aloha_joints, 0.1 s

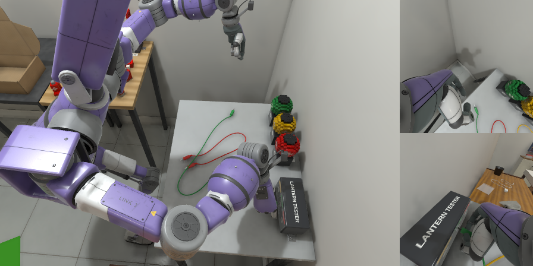R joints 113 24 -94 84 -127 95 -24, 624 -129 31, 34 19 -92, 7 -98 -18, 1, tips 18 35 106, 19 57 108, 6 45 63, -10 43 56. L joints 114 78 -67 94 -84 88 -84, 509 371 202, 8 -73 -68, -31 -67 68, 9, tips 18 -30 106, 18 -64 108, 6 -43 74, -10 -40 66. Torso joints 343. Base. Camera 430 -422 823, -6 58 -81, 100 8 -2
[1.994, 1.363, -1.167, 1.644, -1.475, 1.544, -1.462, 0.09, 0.018, -0.030, 0.106, 0.018, -0.064, 0.108, 0.006, -0.043, 0.074, -0.010, -0.040, 0.066, 1.964, 0.425, -1.647, 1.461, -2.223, 1.660, -0.419, 0.01, 0.018, 0.035, 0.106, 0.019, 0.057, 0.108, 0.006, 0.045, 0.063, -0.010, 0.043, 0.056, 0.343, 0.000, 0.000, 0.000]

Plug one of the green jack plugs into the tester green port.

[1.994, 1.362, -1.168, 1.641, -1.474, 1.543, -1.464, 0.10, 0.018, -0.029, 0.107, 0.018, -0.064, 0.107, 0.006, -0.043, 0.074, -0.010, -0.040, 0.067, 1.966, 0.410, -1.645, 1.423, -2.224, 1.647, -0.438, 0.00, 0.021, 0.054, 0.095, 0.022, 0.039, 0.095, 0.006, 0.045, 0.063, -0.010, 0.042, 0.056, 0.343, 0.000, 0.000, 0.000]
